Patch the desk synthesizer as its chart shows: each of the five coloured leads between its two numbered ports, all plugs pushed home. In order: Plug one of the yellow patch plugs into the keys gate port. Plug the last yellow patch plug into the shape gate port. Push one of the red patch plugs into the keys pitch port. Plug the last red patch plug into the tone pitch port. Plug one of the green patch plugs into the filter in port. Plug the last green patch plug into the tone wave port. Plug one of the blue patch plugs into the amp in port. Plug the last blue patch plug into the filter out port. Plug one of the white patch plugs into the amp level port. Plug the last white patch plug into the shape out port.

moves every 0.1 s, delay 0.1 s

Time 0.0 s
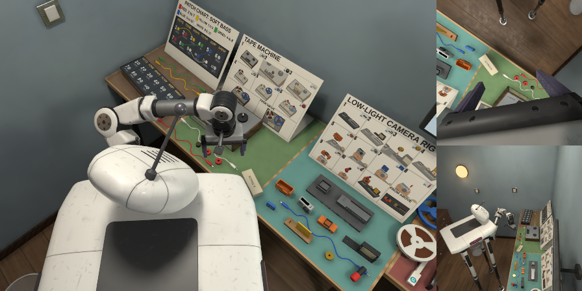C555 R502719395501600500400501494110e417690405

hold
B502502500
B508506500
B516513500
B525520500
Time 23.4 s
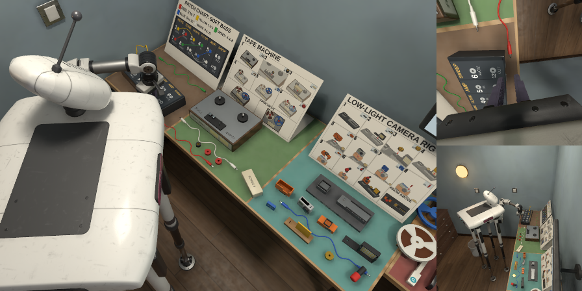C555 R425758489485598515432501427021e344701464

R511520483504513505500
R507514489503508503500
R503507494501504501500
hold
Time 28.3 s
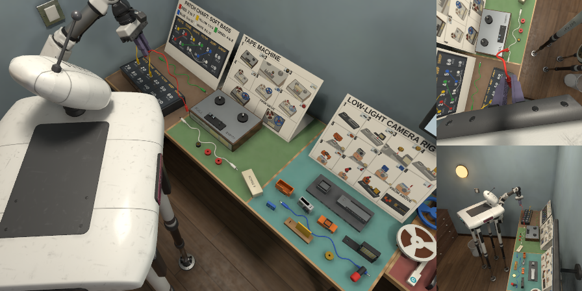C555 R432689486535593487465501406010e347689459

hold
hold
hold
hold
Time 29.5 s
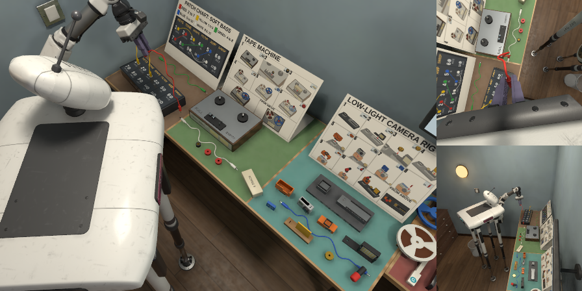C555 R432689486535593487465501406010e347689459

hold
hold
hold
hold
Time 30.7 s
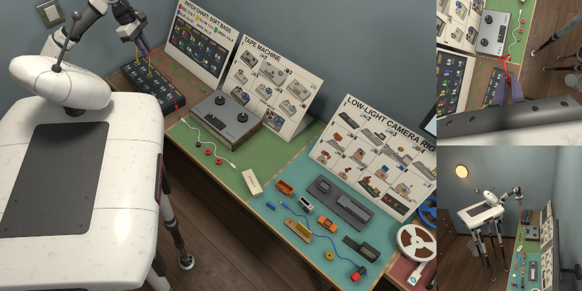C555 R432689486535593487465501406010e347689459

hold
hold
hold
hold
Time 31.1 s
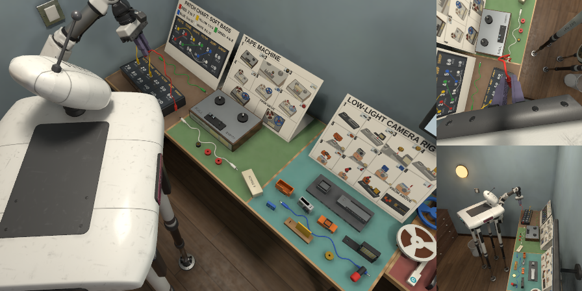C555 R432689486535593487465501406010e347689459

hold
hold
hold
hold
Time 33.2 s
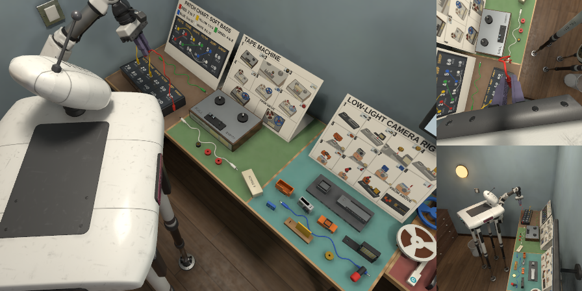C555 R431689488535593487465501406010e347689460

R485503526500499499500e499504502
R482504531500498499500
R480505535500497499500
R478507538500495498500
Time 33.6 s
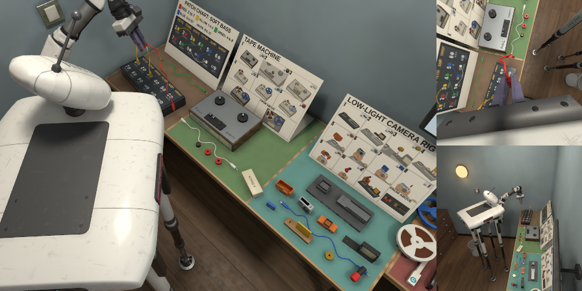C555 R424690499537592487467500405010e347692461

R476510538500492498500
R473515537499488496500
R472520535499484494500
R471523534500480491500
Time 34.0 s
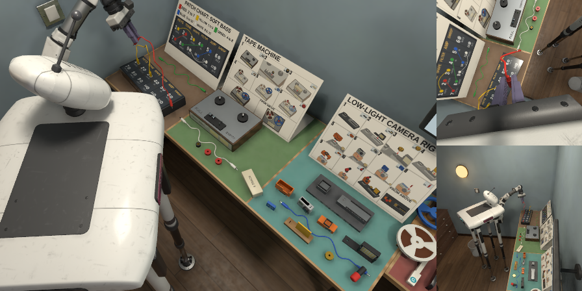C555 R414695514542590491480500402010e344698462

R471524532501478489500
R469527532501475488500
R467529534502473486500
R468532533504473485500
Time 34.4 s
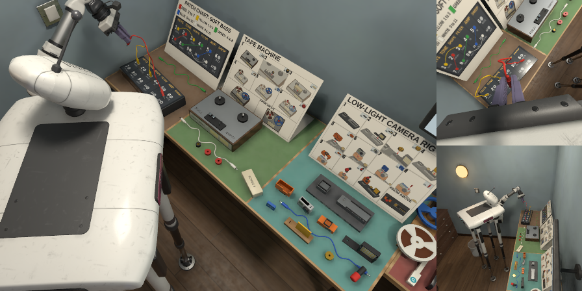C555 R402706528556582508512501401010e333710455

R470534531505473485500
R474536529506473485500
R476538528508474485500e479544468
R479544528509475485500
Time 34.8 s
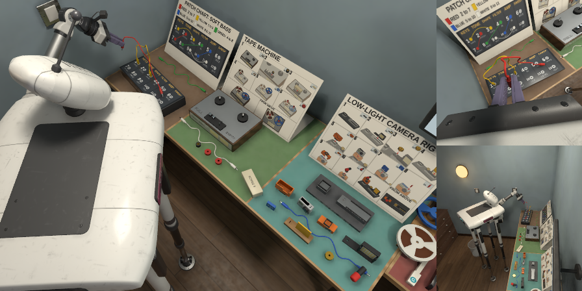C555 R390720540564568537549501413010e324727443

R481550528510477486500
R486555528510481488500
R491555527509486490500
R497548522507492493500
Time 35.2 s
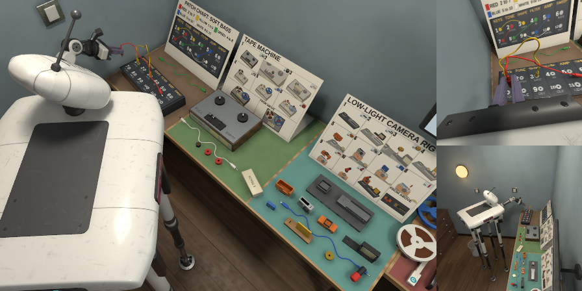C555 R382741552560550563573500431010e322749435

R501539516504496496500
R502527511502499499500
R502518507
R501508504
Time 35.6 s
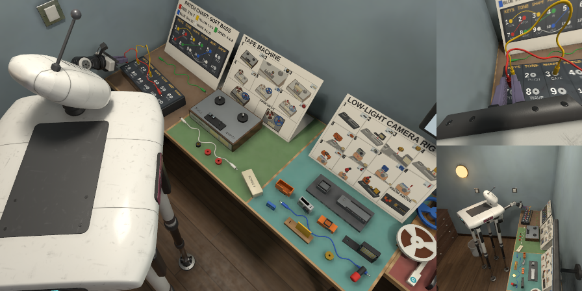C555 R382755558558543569576500435010e325758435

R501503501
hold
hold
hold
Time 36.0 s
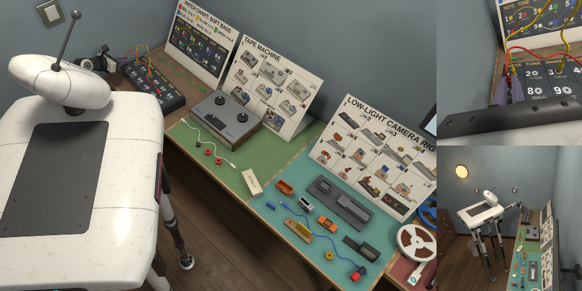C555 R382757559558543569576500435010e325758435

hold
hold
hold
hold
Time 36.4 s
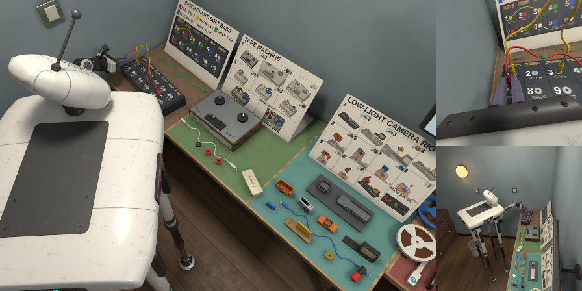C555 R382757559558543569576500435010e325758435

R500504500503500497500
R500508500505500495500
R500509500
R500507500
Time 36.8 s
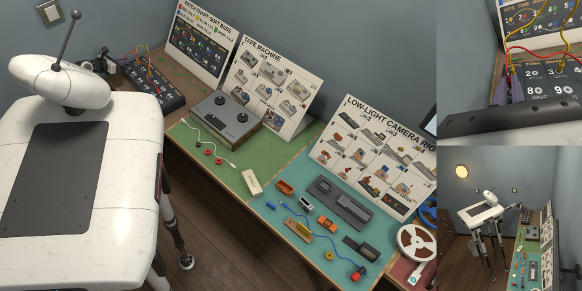C555 R382759559560538570576500435010e327764433

R500507500
R499510500
R500516500
R500524501
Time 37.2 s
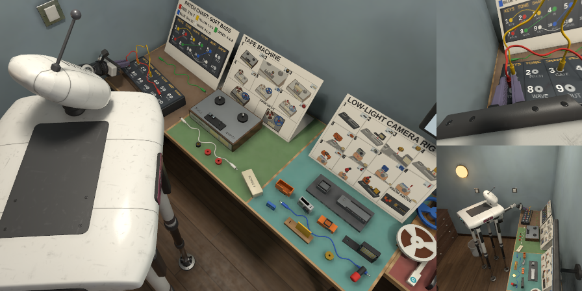C555 R382760559561536571576500435010e328766432

R500525501497500501500
hold
R502519503
hold
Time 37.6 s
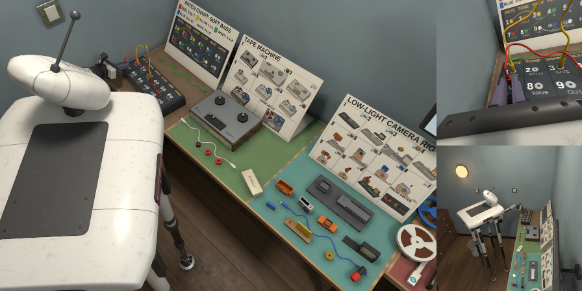C555 R381762558561533572576500435011e328769431

hold
R504519504493500506500
R504519505491500509500
R503519504494500506500
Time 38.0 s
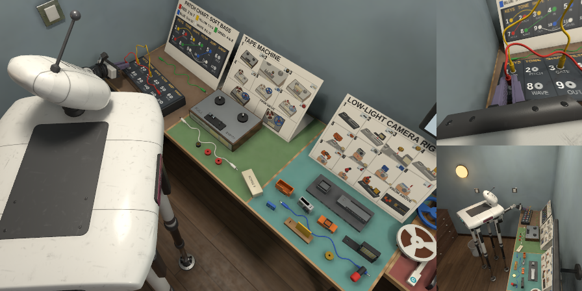C555 R381762558559537571577501436011e327766432

R502519503498500500500
R501518502502500494500
R500518502504501492500
R501518503501501496500
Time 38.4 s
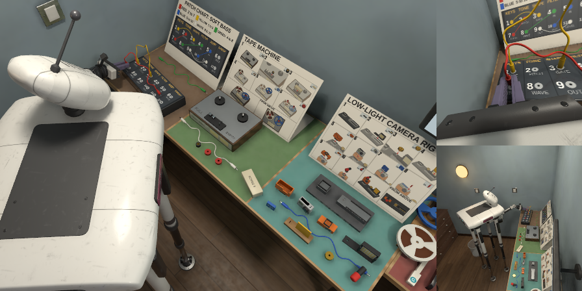C555 R381762558562527573576499435011e330773429

R503517504496500503500
R505517505492500508500
R505518505491500510500
R504518505492501508500
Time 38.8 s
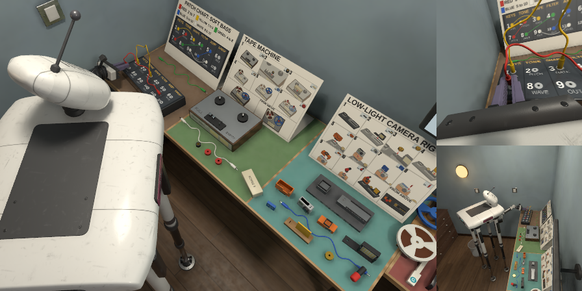C555 R381762558561531573576500436011e329770430

hold
hold
hold
R503507504
R503498504495500503500
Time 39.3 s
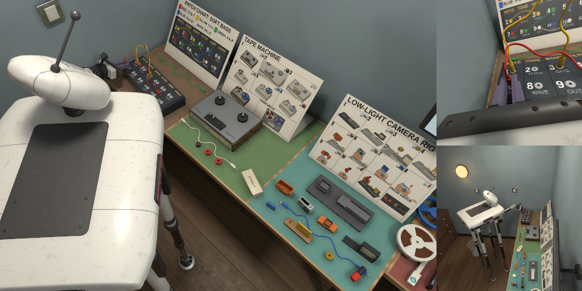C555 R381762558561533572576500435011e328768431

R502493503493500506500
R500489501492499508500
R498489498492499508500
R499494499493500506500
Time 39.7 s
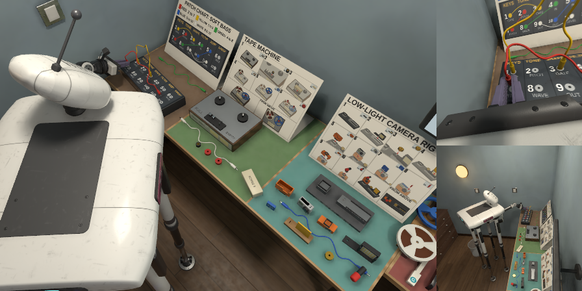C555 R382759559557546568576500436011e325756435

R500498500495500504500
hold
R500500500500500500500
hold
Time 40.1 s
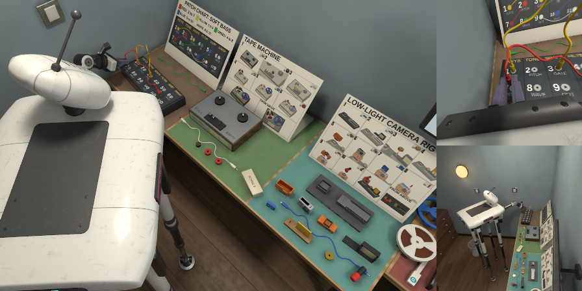C555 R382758558555552565576500436011e324752437

hold
R500505500
R500510500
R500511500
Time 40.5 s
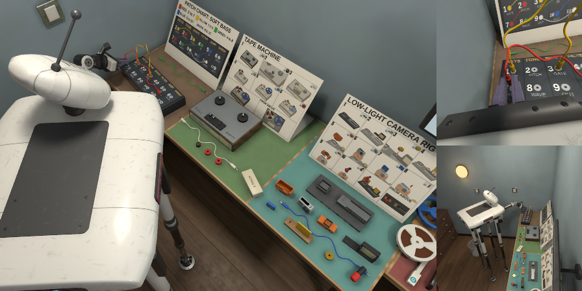C555 R382759558556552565576500435011e324754436

R500508500
R500508500
R500510500
R500515500
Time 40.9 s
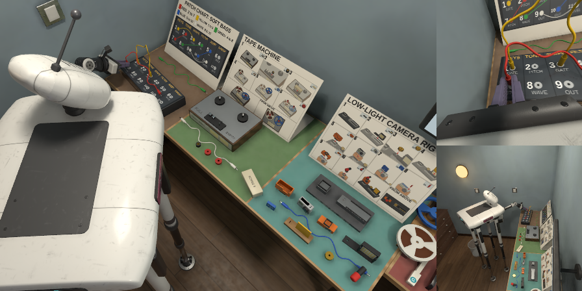C555 R382762558556551565576500435011e325756436

R500521500
R500518500
hold
hold
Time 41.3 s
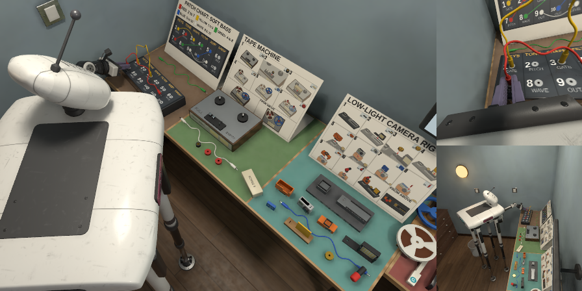C555 R382764558556548567576501436011e325759434

hold
hold
hold
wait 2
R501517501493500505500
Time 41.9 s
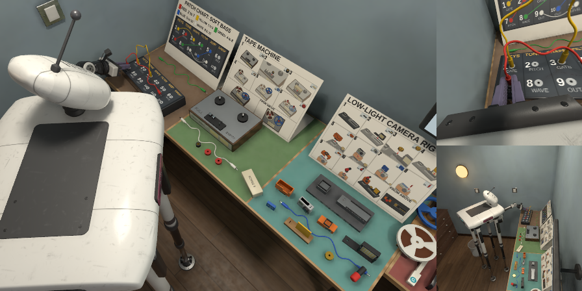C555 R382764558556548567576501436011e325759434

R501517501492500508500
R500516501494500505500
R499511500499501499500
R499511500504501494500
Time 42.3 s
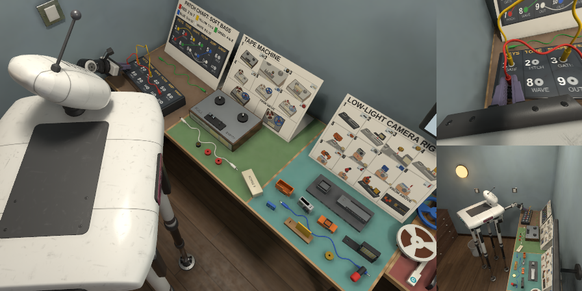C555 R382765558554553565576501435011e325757436

R498511499506500491500
hold
R499511500497500501500
R500511500493500507500
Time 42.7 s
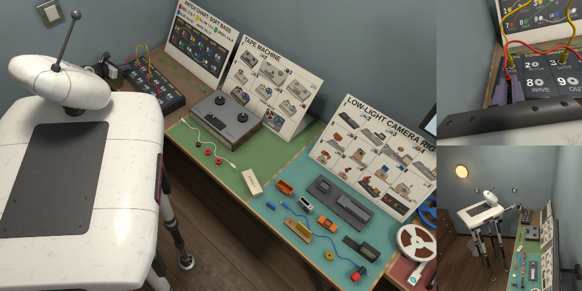C555 R381765558559541569576499435011e327764433

R500512500492500508500
R500511500493500506500
hold
hold
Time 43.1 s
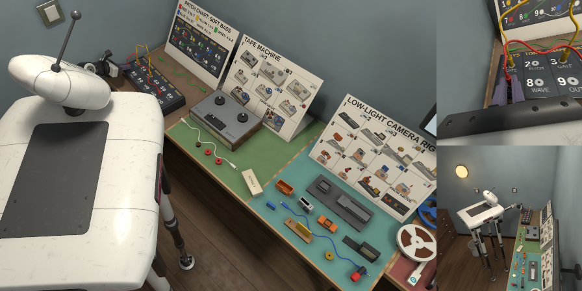C555 R382765559556549567576500435011e325759435

R499507500
R499503500497500502513
R499502500
hold
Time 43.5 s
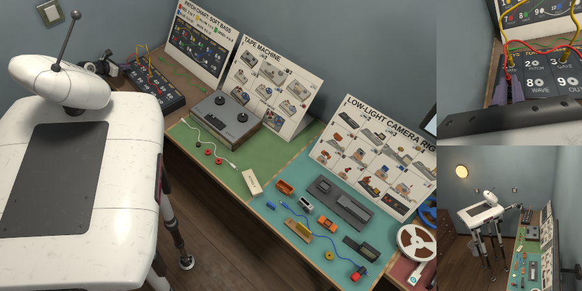C555 R382765559556550566576500435011e325758435

R499502499498500502500
hold
hold
R500499499
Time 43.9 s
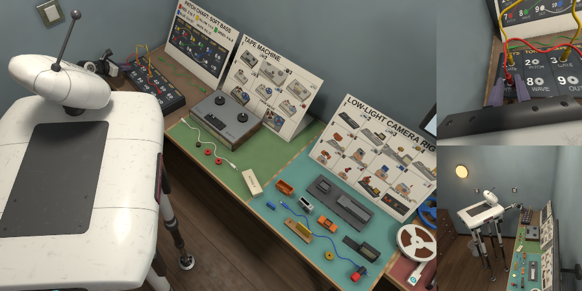C555 R381766558555551565576500435024e325757435

R495495494
R489489487500500500505
R483482479499499500500
R481478473496497500500
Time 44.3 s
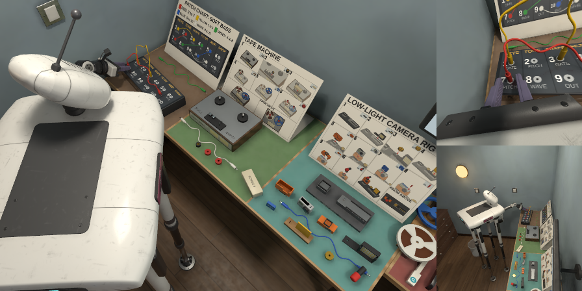C555 R379763555555552565576500436029e323756431

R489475470489491500500
R499473469483485499500
R509476470479481499500
R514480473477480499500
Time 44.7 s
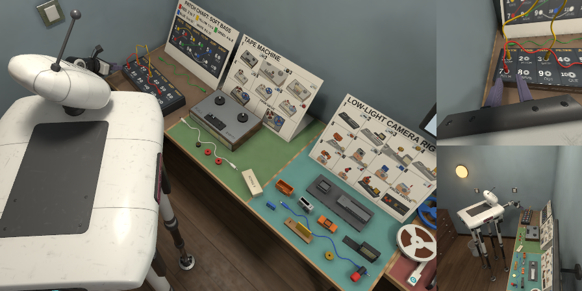C555 R376752543546562564585489449029e318740424

R519485476477480500500
R523488477477480500500
R527493477477480499500
R530496477477480499500
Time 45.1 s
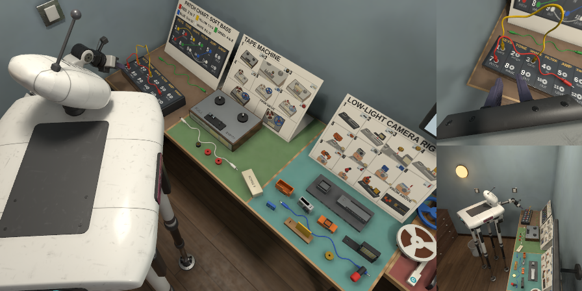C555 R384746533530580551595477480029e319718430

R533499477477480499500
R535500477478480499500
R536501477478480499500
R536501478477480500500
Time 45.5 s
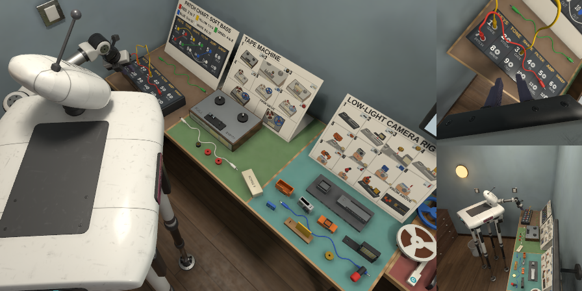C555 R398745523520593531595474515029e327703441

R536501478477480500500e526486534
R537502479478480499500e524499535
R537507483478480499500e524502535
R536511488478481499500
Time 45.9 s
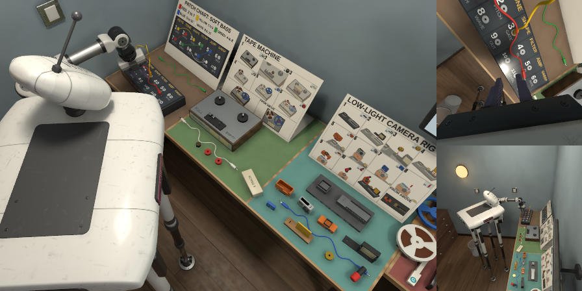C555 R413746515517598505586483548029e337700455

R531517496481484500500
R524519503485487500500
R517518506490491499500
R511513505493494499500
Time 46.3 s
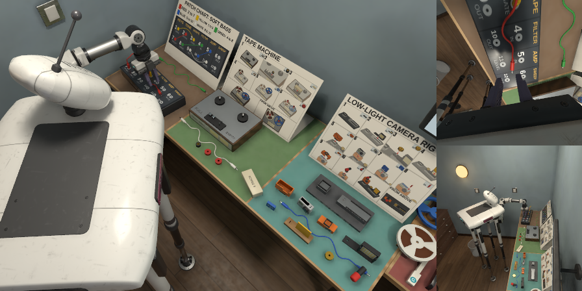C555 R425753514518597484573498568029e346701466

R505507503
R502503502499499500500
hold
R500500500
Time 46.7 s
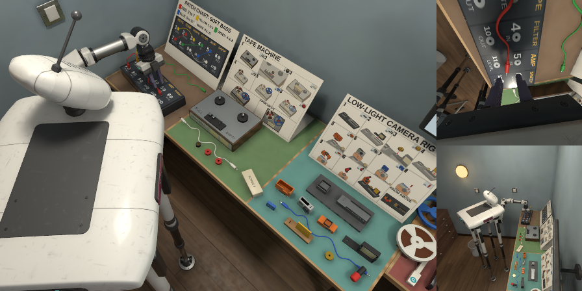C555 R427756515520596480571500571029e347703467

R499502500499500499500
R499511499494499493500
R498521499489499488500
R498525500489499489500
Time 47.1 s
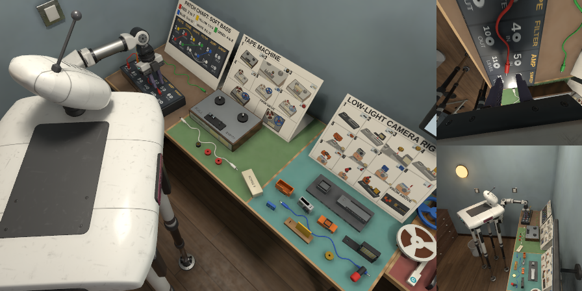C555 R427758515525594476570500571029e345709468

R499523500493499493500
R500516499497500497500
R500511500499500499471
R500505500
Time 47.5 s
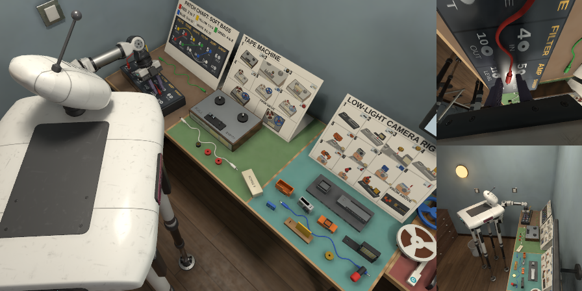C555 R426767515534588468570500572029e344716469

hold
hold
hold
hold
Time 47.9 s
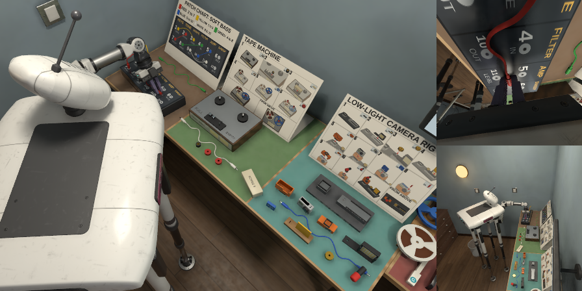C555 R426767515534588468570500572011e344716469

R500500500501500500500
R499493499505503500500
R497484499510507500500
R492474499517512500500
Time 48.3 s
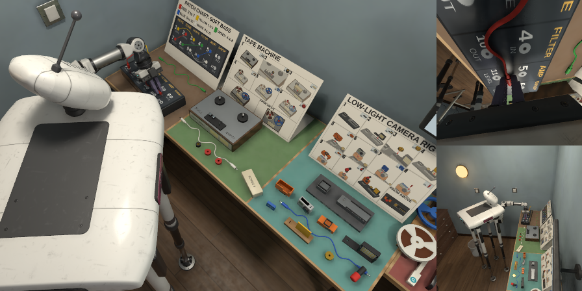C555 R426765515533590471572497570011e343714467

R487471501522515501500
R482476505525517501500
R480484509525518500500
R479490512525518500500
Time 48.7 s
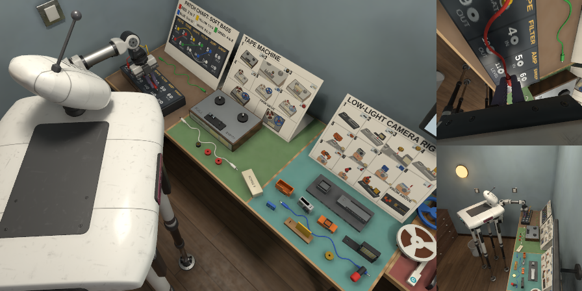C555 R420755516528596493585479549011e336708458

R479492513526518500500e478509473
R479492513526518500500e477516472
R478492513526518500500
R478492513526517501500
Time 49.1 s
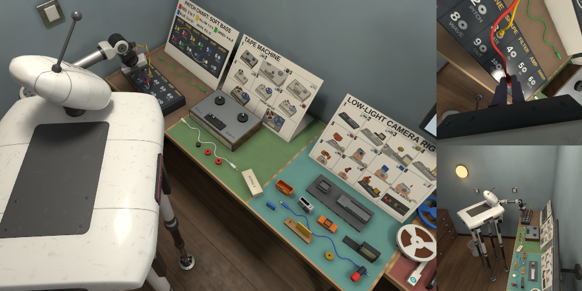C555 R412752521529593521593467516011e327714447

R479493513526517501500
R480494514526518500500
R481496516526518500500
R482498520526518500500
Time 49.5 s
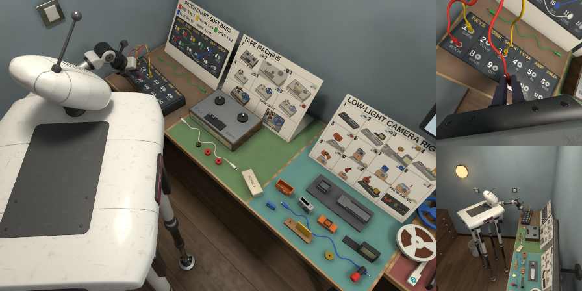C555 R403749526536581546593470480011e320725434

R484501523526518500500
R485504526526518500500
R488506529526517500500
R495510535524516501500
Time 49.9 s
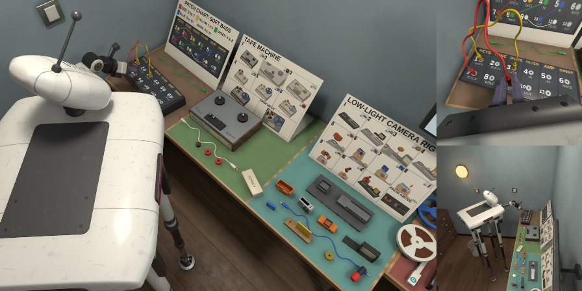C555 R396750536549562561584483449011e319744428

R503514540522515501500
R512515538515510500500
R517514531507504500500
R517510521
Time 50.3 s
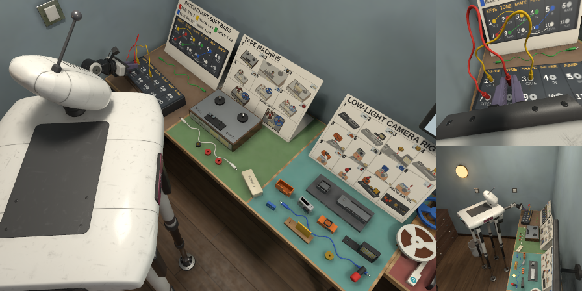C555 R397755551560546565574499433011e325756436

R512507513
R506503506
hold
hold
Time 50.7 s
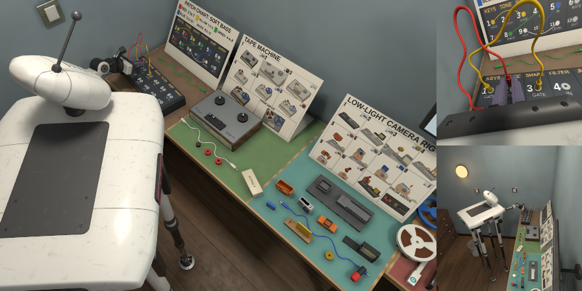C555 R402758556560546566574500433011e327756440

hold
hold
R500505500
R501510500
R501511500
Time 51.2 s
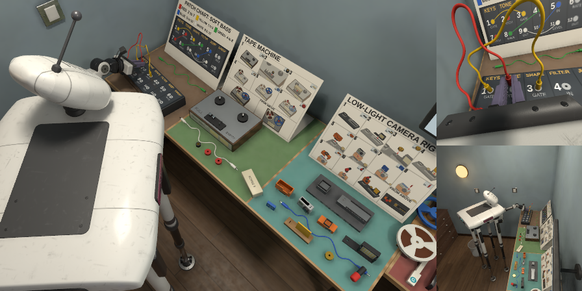C555 R402760556560546566574500433011e327757439

R500508500
R499507500
R500510500
R500516500
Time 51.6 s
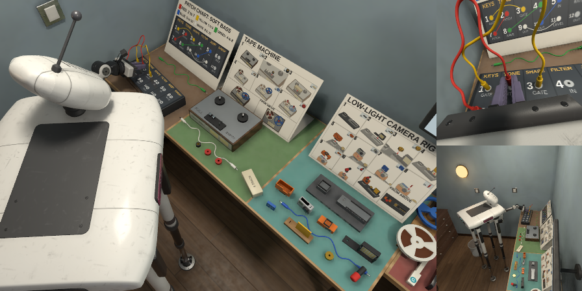C555 R402762556560545566574500433011e327759439

R501521501
R501518501
hold
hold
